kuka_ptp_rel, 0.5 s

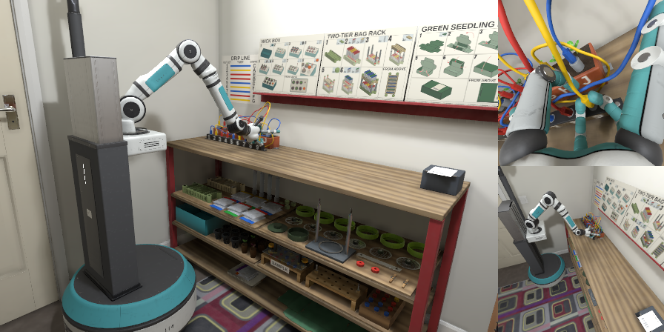R joints 25 40 111 138 46 18, 737 -170 851, 93 10 -35, -35 -8 -93, 21, tips 0 -18 133, 113 -37 129, 12 14 132, -12 14 132, -113 -37 129. Torso joints 563. Base. Camera -622 -1312 1173, 71 65 -27, 68 -74 2

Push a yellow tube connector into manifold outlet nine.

PTP_REL {A1 -0.84, A2 -2.89, A3 -2.00, A4 -10.27, A5 -12.12, A6 10.47}
GRIP(16.5)
SET_middle({middle_x -1.0, middle_y 0.4, middle_z -0.9})
SET_ring({ring_x 1.4, ring_y 1.2, ring_z 0.9})
